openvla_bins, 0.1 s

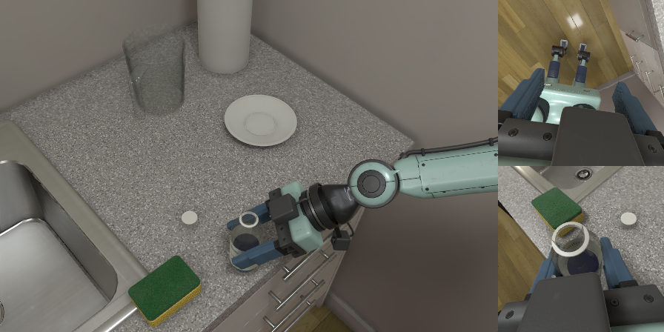R -13 119 723, -84 43 33, -15 -77 62, 51. L -49 308 346, -6 63 77, -4 -77 63, 94. Camera 701, 6 -63 -77

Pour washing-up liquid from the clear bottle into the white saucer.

128 128 128 128 128 128 123 128 128 128 128 128 128 255
